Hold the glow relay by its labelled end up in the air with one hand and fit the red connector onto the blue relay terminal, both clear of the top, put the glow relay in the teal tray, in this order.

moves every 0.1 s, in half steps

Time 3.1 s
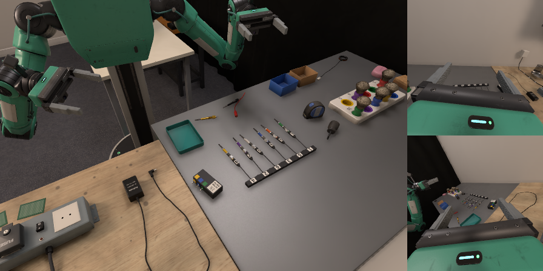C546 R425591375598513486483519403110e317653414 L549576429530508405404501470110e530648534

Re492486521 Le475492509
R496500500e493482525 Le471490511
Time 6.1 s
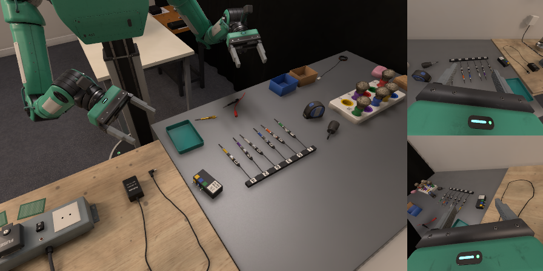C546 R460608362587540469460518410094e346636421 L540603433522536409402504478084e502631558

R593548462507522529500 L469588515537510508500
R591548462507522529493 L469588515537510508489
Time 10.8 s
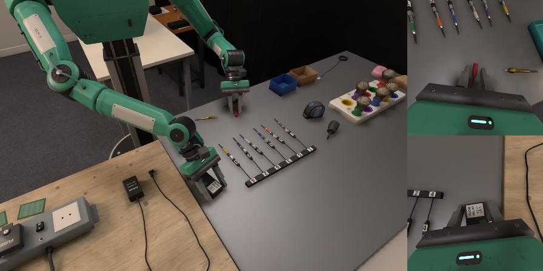C546 R508658340545575453428500431056e398595400 L530659432504579439400500494026e507629556

R496496502
hold
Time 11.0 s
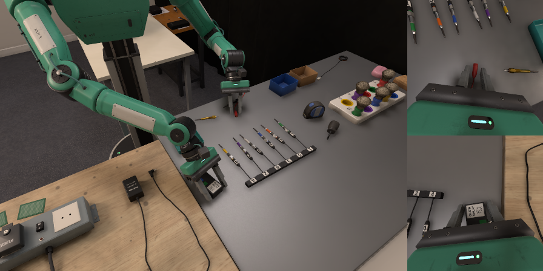C546 R508658340545575453428500431056e398595400 L530659432504579439400500494026e507629556

hold
hold
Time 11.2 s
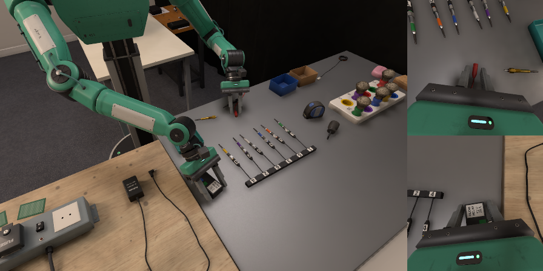C546 R508658340545575453428500431056e398595400 L530659432504579439400500494026e507629556

R498498502500500500460 L498496502500500500474
R498498502500500500460
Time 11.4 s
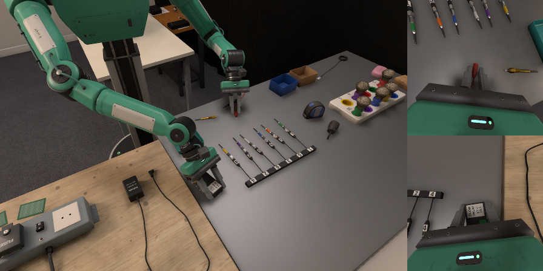C546 R508658340545576453428500431044e398595400 L530658432504579439400500494011e507629557

R496496502500500500460
R496496502500500500490
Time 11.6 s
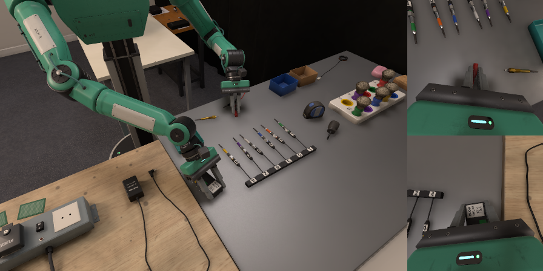C546 R508658340545576453428500431043e398595400 L530658432504579439400500494010e507629557

R496496500500500500490
R498488502500500500490 L496494502
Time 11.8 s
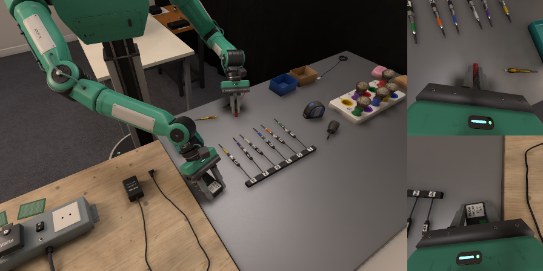C546 R508658340545576453428500431043e398595400 L530658432504579439400500494010e507629557

R496476502 L496492502
R496454502506506499500 L498490500
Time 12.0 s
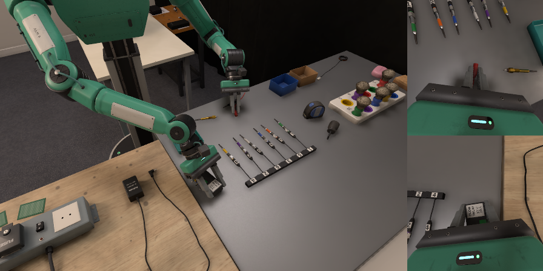C546 R508655340545576453428500431043e398595399 L530658432504579439400500494010e507629557

R494438505516512498500 L498484500
R495434509524518497500 L498474500
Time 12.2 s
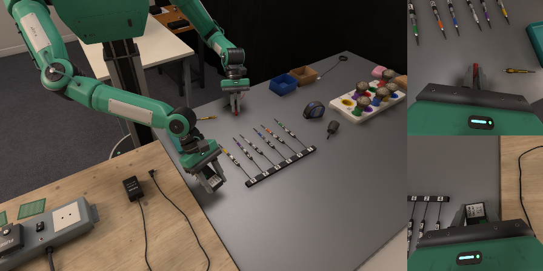C546 R508648341543579456424505435043e397592398 L530656432504579439400500494010e508629556

R493446511528522497500 L498464502
R494452515530524497500 L498448500498496500500
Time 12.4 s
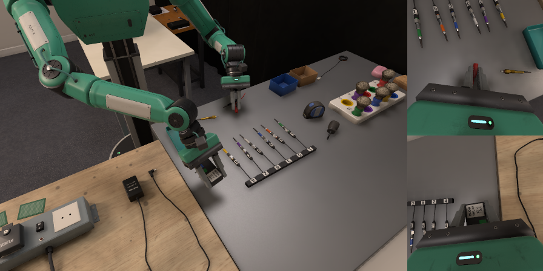C546 R507643342540583461419512443043e397590396 L530652432504579439400500494010e509628556

R492458517532524497500 L496432500498492502500
R492458519532524497500 L492416497496488504500
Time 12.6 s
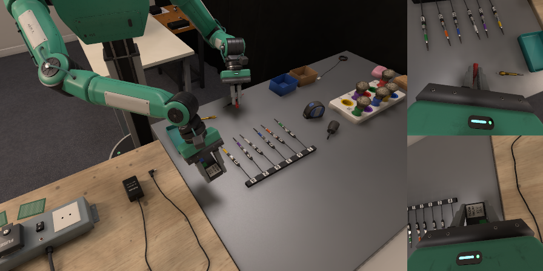C546 R507639343538586467414520452043e398587396 L530644432505578438401499490010e510628555

R492462519532524499500 L485408490495484507500
R492466523530524499500 L472406481493480507500
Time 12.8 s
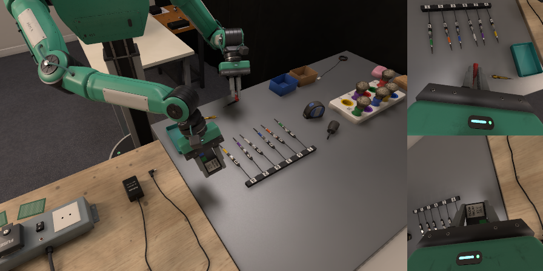C546 R506636345536590474411525463043e399585396 L528635431507577437401496484010e512629552

R492466523530524497500 L459408470491478507500
R493468525530524497500 L443418460489474509500
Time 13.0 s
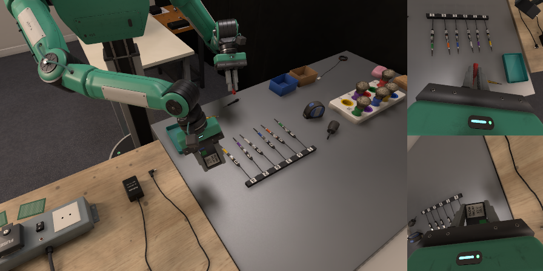C546 R506632348535592480408529474043e400584396 L524625427511575435403493475010e513631545

R493470525532524497500 L433432453489474509500
R491472527532524499500 L428440449489472509500e476540384
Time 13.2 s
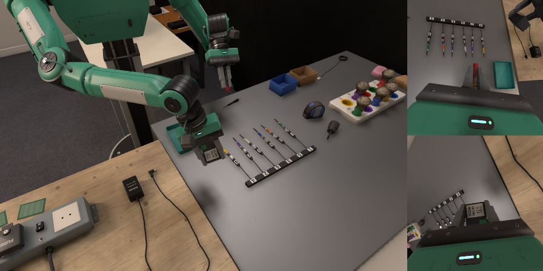C546 R505629350534593488407533486043e401583396 L516619422515573433407488466010e512635535

R491470527532524499500 L426444447489472509500e471536374
R491472527530524497500 L424446448489474511500e489518378
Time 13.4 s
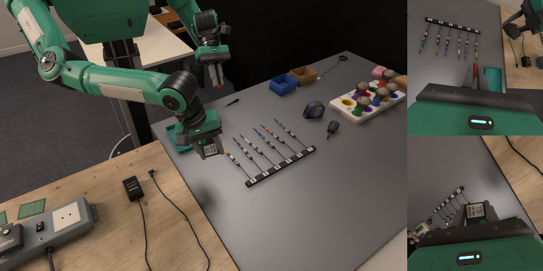C546 R505627353534594496406534498043e401582396 L509613416520571432411483457010e509639522

R493472527530522497500 L422446448489476511500e561466391
R493474527528522497500 L424446450491476509500e630412394
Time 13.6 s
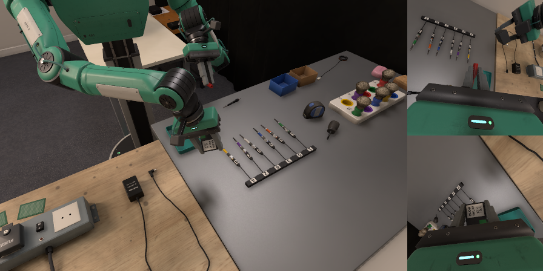C546 R504624356535594503407535510043e401582395 L501607411524569431416479449010e513637510

R495472529528522497500 L431450453491476509500e636384383
R493474529530522497500 L435454453493480509500e591394370
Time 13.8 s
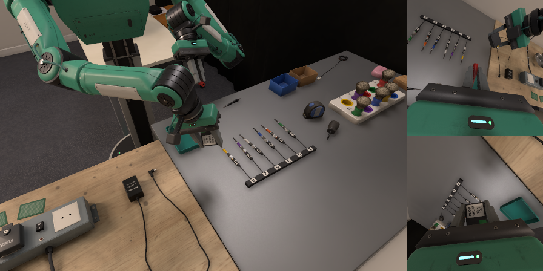C546 R504622358536593507408534518043e401582395 L496603407528567431421476444010e528626498

R491470531532522497500 L434452449493482509500e542414363
R489470531532524499500 L446456447495486509500e514428382
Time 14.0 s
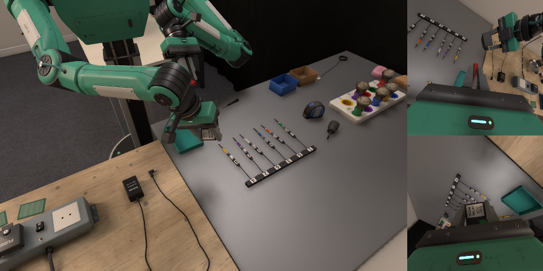C546 R503619362539591517411532533043e400583395 L488597400531566432427471438010e533616484

R489468531530524499500 L465462451497488506500e509438411
R492466535530524497500 L488474463498492504500e513450448
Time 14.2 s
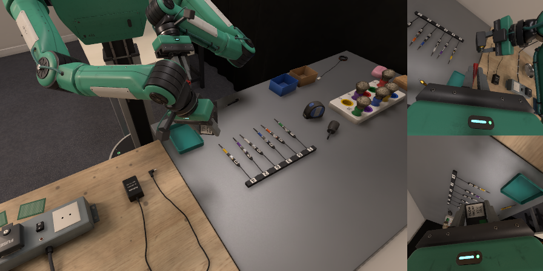C546 R502616365541589523415528544043e399584395 L486594395533566432430469436010e534610473

R494464537530524497500 L505484473498496502500e516466478
R494460539532524497500 L510492483e518476496
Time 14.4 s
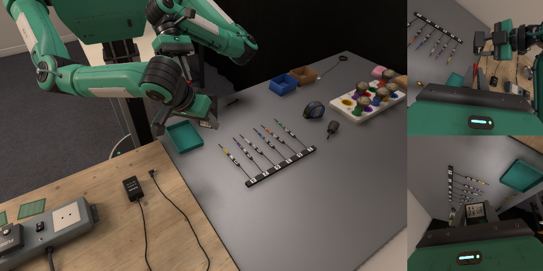C546 R502612369544585528419523554043e397586395 L487593392534566433431468435010e535606471

R492458541532522497500 L509494489498498500500e516478500
R490462535526518497500 L504496496e514480503
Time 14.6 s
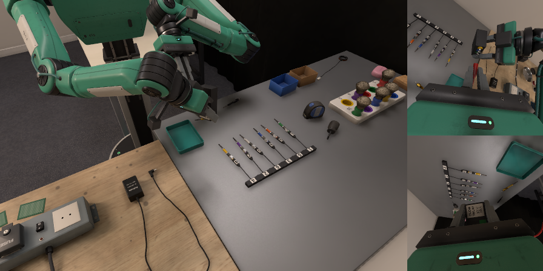C546 R502608373547581534424518563043e396589395 L488593391534565432432468435010e537603471

R489468529518514498500 L500496498e514480501
R494478519512508499500 Le510488501
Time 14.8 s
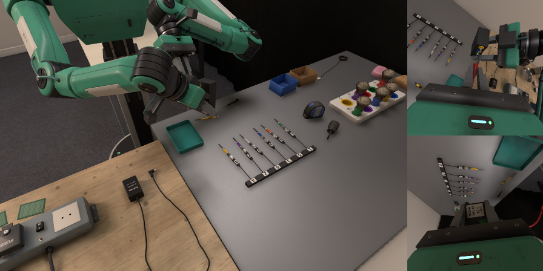C546 R501605375549579536428515567043e395591395 L488593391534565432431468435010e538601471

R497490508
hold
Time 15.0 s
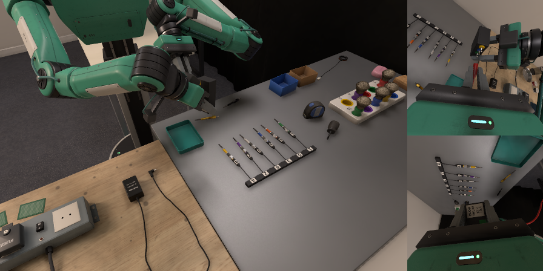C546 R501605375549579537428513568043e395591395 L488592391534565432431468435010e539601471

hold
L500496496e506490499
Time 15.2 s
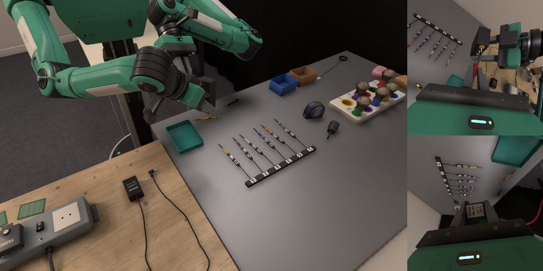C546 R501605375549579537428513568043e395591395 L488593391534565432431468435010e539601471

L501496492e512482499
L505494491e512478499
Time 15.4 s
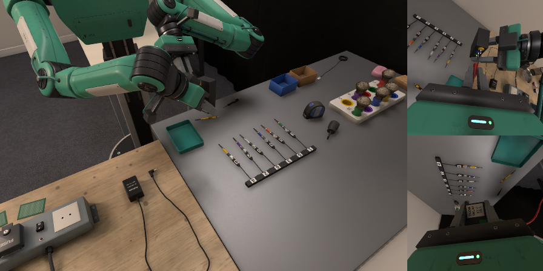C546 R501605375549579537428513568043e395591395 L489592390534565433432468434010e540599470

L505494491e512480501
L505494491498500498500e510478499
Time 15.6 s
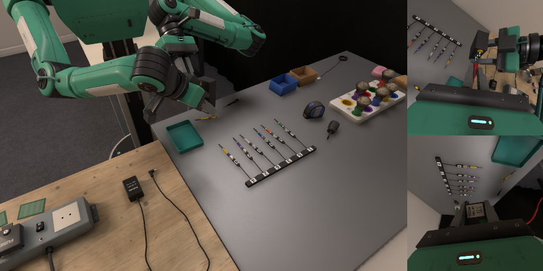C546 R501605375549579537428513568043e395591395 L490592388534565432432468435010e541597470

L503496492e512478499
L503494492e512478499
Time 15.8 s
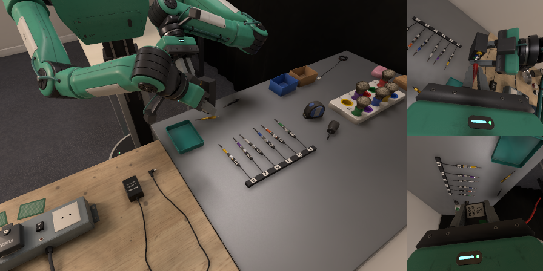C546 R501605375549579537428513568043e395591395 L491592387535565432431468435010e543594470

L505494491e512476501
L505496493e512478503
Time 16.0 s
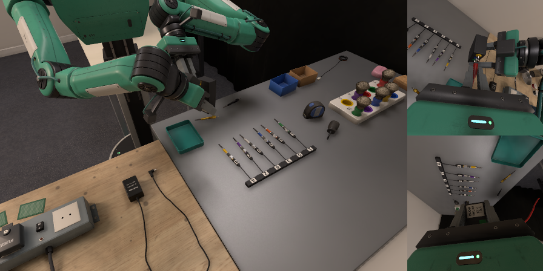C546 R501605375549579537428514568043e395591395 L492591386535565432431468435010e544592470

L505496493e512478503
L505496493e510480503
